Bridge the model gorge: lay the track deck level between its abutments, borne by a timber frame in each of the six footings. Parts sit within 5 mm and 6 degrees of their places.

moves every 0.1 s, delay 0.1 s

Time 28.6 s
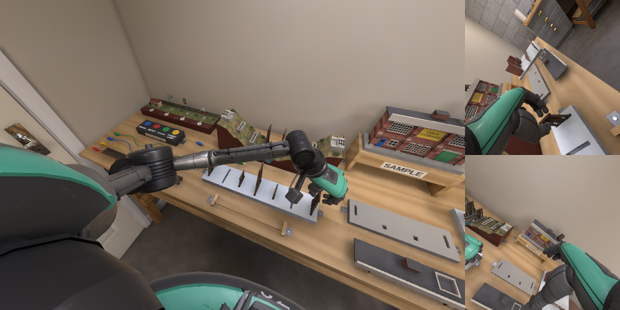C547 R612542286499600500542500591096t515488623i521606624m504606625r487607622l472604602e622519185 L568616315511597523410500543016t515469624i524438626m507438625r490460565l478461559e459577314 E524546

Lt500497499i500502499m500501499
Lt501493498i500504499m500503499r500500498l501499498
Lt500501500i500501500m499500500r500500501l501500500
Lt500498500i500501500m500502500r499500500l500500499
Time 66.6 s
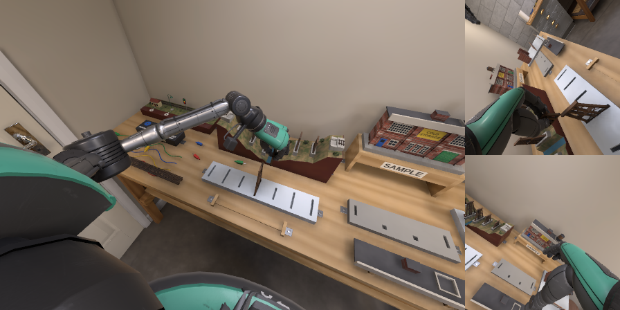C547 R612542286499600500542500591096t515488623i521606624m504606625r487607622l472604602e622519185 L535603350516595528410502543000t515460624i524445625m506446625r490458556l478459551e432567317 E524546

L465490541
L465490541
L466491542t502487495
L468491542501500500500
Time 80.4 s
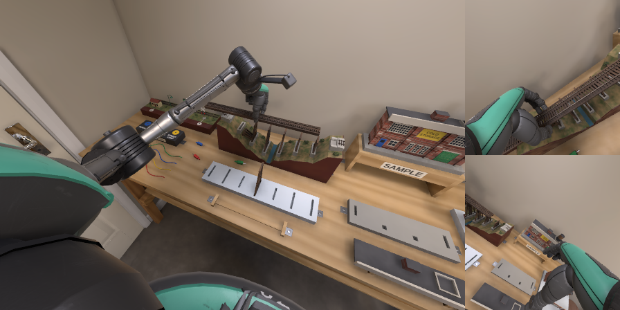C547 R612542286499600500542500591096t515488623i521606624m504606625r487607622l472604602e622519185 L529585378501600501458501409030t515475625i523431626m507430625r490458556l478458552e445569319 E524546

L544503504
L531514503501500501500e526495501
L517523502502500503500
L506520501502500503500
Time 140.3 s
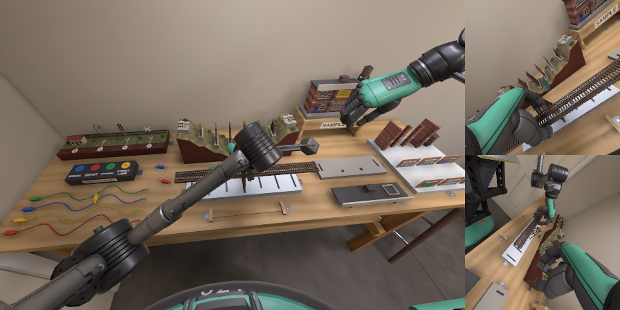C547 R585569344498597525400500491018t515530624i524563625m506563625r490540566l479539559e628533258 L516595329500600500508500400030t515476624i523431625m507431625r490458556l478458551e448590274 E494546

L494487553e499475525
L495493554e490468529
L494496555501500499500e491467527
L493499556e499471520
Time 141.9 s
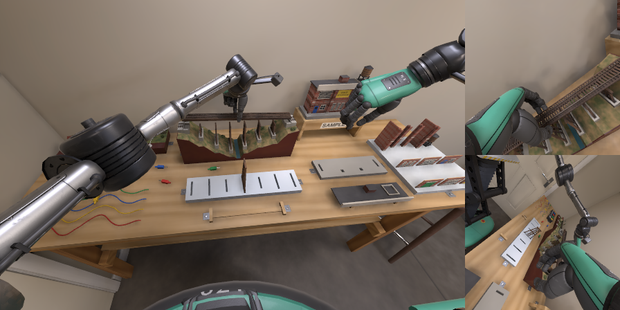C547 R585569344498597526400500491018t515530624i524563625m506563625r490540566l479539559e628533258 L510593389496600500508500400030t515476624i523431625m507431625r490458556l478458551e458548299 E494546

hold
hold
hold
hold
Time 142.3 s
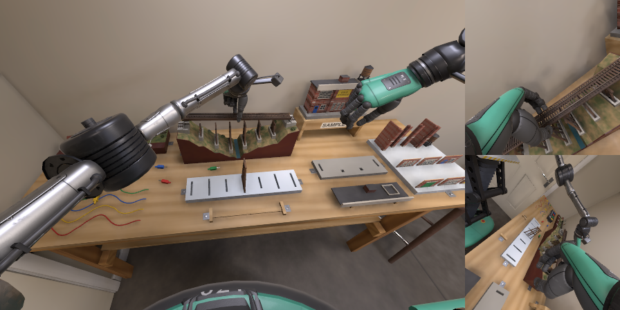C547 R585569344498597525400500491018t515530624i524563625m506563625r490540566l479539559e628533258 L510593388495600500508500400030t515476624i523431625m507431625r490458556l478458551e458548299 E494546

L499502501
L498504502e500497501
L499506501500500499500e498497501
L499506500e498498502
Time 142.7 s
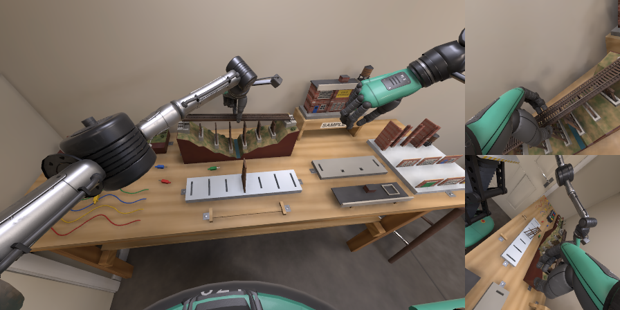C547 R585569344498597525400500491018t515530624i524563625m506563625r490540566l479539559e628533258 L510594389496600500508500400030t515476624i523431625m507431625r490458556l478458551e458547299 E494546

L500507499e499499501
L500506500e500499500
L500505500e501499501
L500504500e500498500
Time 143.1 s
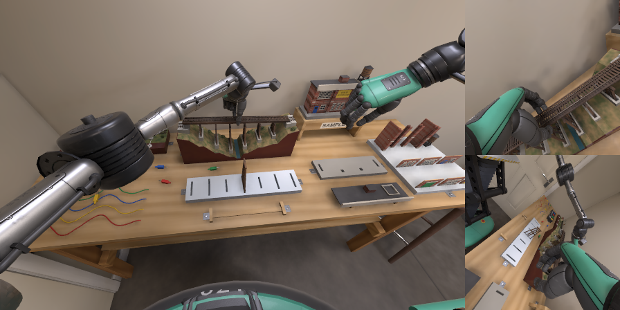C547 R585569344498597525400500491018t515530624i524563625m506563625r490540566l479539559e629533258 L510597389496600500508500400030t515476624i523431625m507431625r490458556l478458551e458547299 E494546

hold
hold
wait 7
L500499499
hold
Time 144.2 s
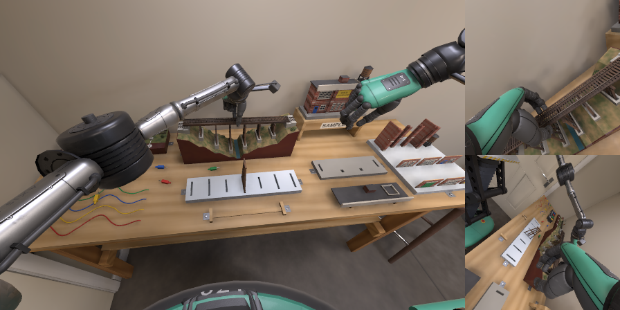C547 R585570344498597525400500491018t515530624i524563625m506563625r490540566l479539559e628533258 L510598389496600500508500400030t515476624i523431625m507431625r490458556l478458551e458547299 E494546

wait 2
L500500500
L501502499
L501503499500500499500e498498501
L500503499501500498500e494497502
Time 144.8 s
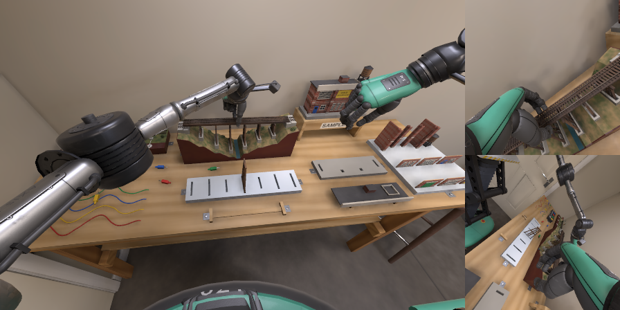C547 R585570344498597525400500491018t515530624i524563625m506563625r490540566l479539559e629533258 L510598389496600500508500400030t515476624i523431625m507431625r490458556l478458551e458547299 E494546

L499502500e494497501
L499501500500500498500e497497502
hold
hold
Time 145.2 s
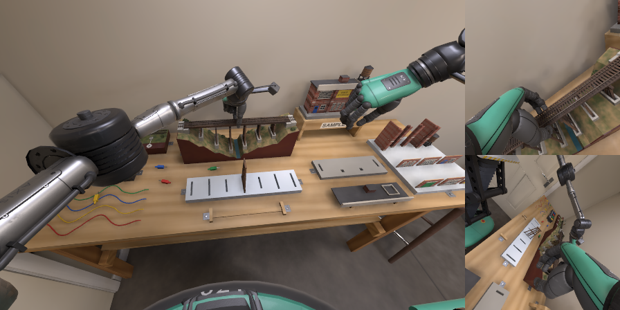C547 R585569344498597525400500491018t515530624i524563625m506563625r490540566l479539559e629533258 L510599389498600501508501400030t516476624i523431625m507431625r490458556l478458551e456545300 E494546

hold
Lt500492498i500503499m499503499r500499500
Lt500497500i500501500m500501500
Lt500501500i500499500m500499500r500501500
Lt500501500i500499500r500501500
Lt500502500i500498500m500498500
Lt500502500i500498500m500498500
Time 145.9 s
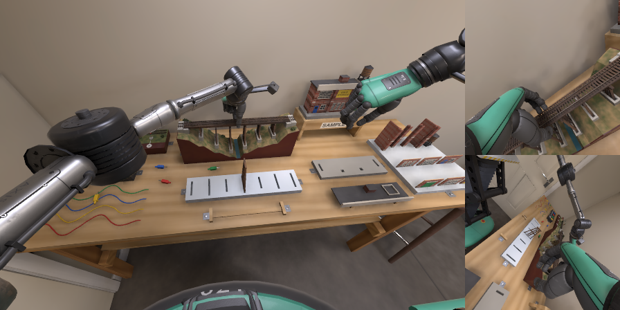C547 R585569344498597525400500491018t515530624i524563625m506563625r490540566l479539559e629533258 L510599389499600500508500400033t515478625i524429625m506429625r490458556l478458551e455545300 E494546

Lt500505500i500495500m500495500r500500501l500501501
Lr500501504
Ll500501504
Lm500498500r500501507l500501503
L500499500m500499500l501501506
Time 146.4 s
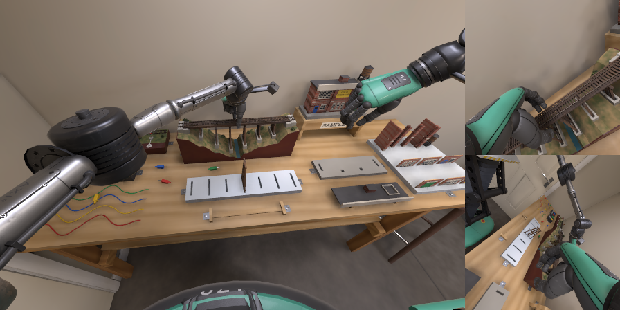C547 R585569344498597525400500491018t515530624i524563625m506563625r490540566l479539559e629533258 L510599389499600500508500400043t515482625i524425625m506425625r490459559l478459552e455545300 E494546

L500494500r500500504
L500486499r500500502l501501504
L500474496r500500502l500500502e492484503
L500465493e488478503
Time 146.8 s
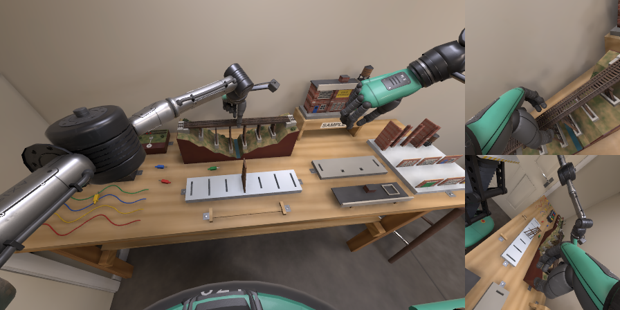C547 R585569344498597525400500491018t515530624i524563625m506563625r490540566l479539559e628533258 L510597389499600500508501400044t515483625i524424625m506424625r490460565l479461558e455544300 E494546

L500464487l500500501
L502469482
L501478485
L501488491
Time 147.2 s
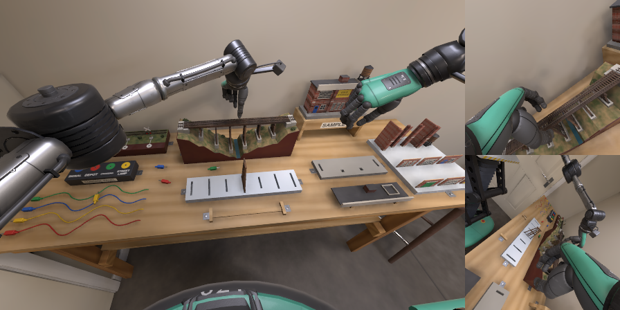C547 R585569344498597525400500491018t515530624i524563625m506563625r490540566l479539559e629533258 L511583384499600501508501400044t515483625i524424625m506424625r490460566l479461560e449537301 E494546

L501495496
L500498499
hold
hold
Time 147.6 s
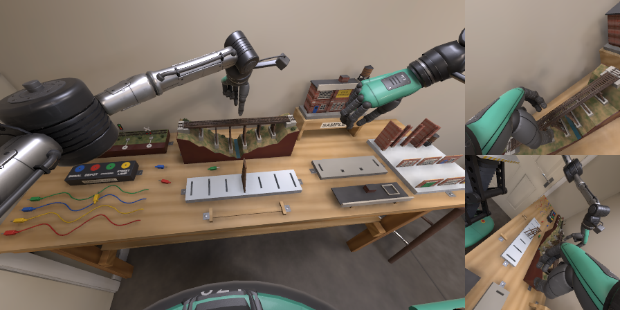C547 R585569344498597525400500491018t515530624i524563625m506563625r490540566l479539559e628533258 L511579381499600500508501400044t515483625i524424625m506424625r490460566l479461560e447535301 E494546

hold
hold
hold
hold
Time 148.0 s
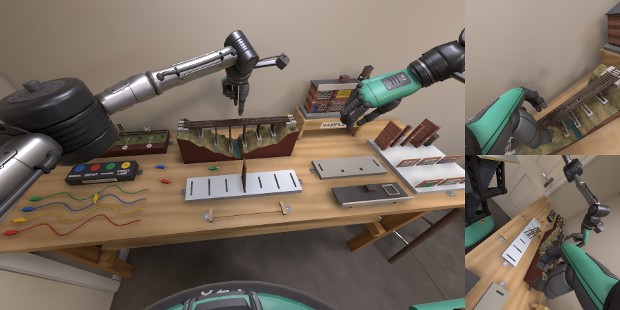C547 R585569344498597525400500491018t515530624i524563625m506563625r490540566l479539559e629533258 L511579381499600500508500400044t515483625i524424625m506424625r490460566l479461560e447535301 E494546

hold
hold
hold
hold
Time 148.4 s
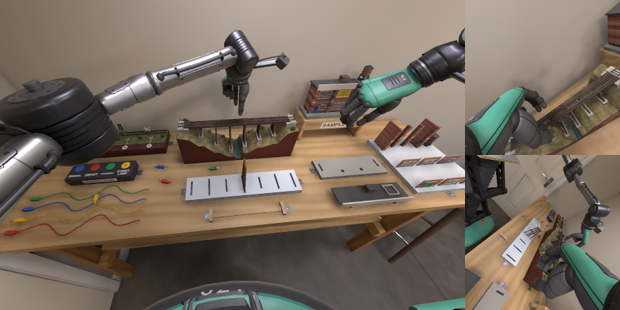C547 R585569344498597525400500491018t515530624i524563625m506563625r490540566l479539559e628533258 L511579381499600500508500400044t515483625i524424625m506424625r490460566l479461560e447535301 E494546

done
